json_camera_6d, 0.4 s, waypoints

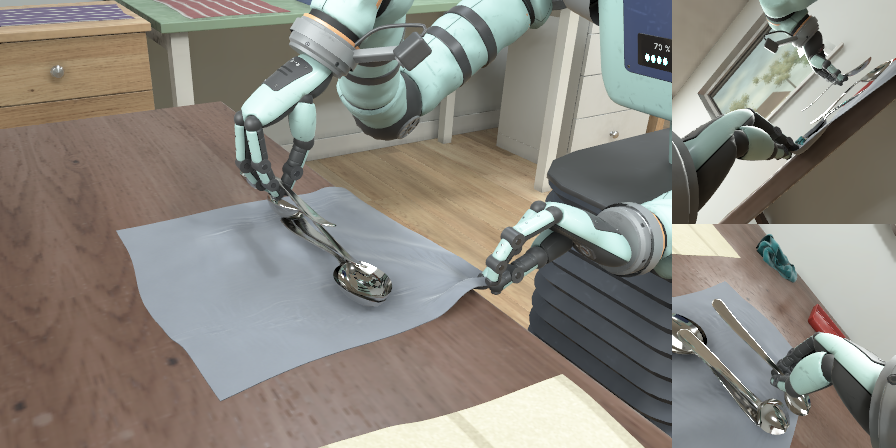R -52 -34 593, 0 90 44, -89 20 -41, 0, tips 13 34 103, 18 42 104, 4 41 105. L 134 47 545, -78 62 -9, 46 66 60, 0, tips 7 -42 103, 20 -41 105, 3 -54 104. Base. Camera 290, 1 -90 -44
{"right": {"position": [-0.052, -0.034, 0.593], "rotation": [0.454, 0.395, -0.799, -0.891, 0.198, -0.409], "gripper": 0.000, "thumb": [0.013, 0.034, 0.103], "index": [0.018, 0.042, 0.104], "middle": [0.004, 0.041, 0.105]}, "left": {"position": [0.134, 0.047, 0.545], "rotation": [-0.432, -0.426, 0.795, 0.458, 0.656, 0.600], "gripper": 0.000, "thumb": [0.007, -0.042, 0.103], "index": [0.020, -0.041, 0.105], "middle": [0.003, -0.054, 0.104]}, "base": [0.000, 0.000, 0.000]}

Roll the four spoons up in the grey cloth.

{"right": {"position": [-0.042, -0.036, 0.597], "rotation": [0.455, 0.396, -0.798, -0.891, 0.199, -0.409], "gripper": 0.000, "thumb": [0.014, 0.037, 0.102], "index": [0.017, 0.039, 0.103], "middle": [0.004, 0.041, 0.104]}, "left": {"position": [0.134, 0.047, 0.545], "rotation": [-0.432, -0.425, 0.795, 0.458, 0.656, 0.600], "gripper": 0.000, "thumb": [0.015, -0.055, 0.099], "index": [0.016, -0.029, 0.100], "middle": [0.004, -0.052, 0.104]}, "base": [0.000, 0.000, 0.000]}
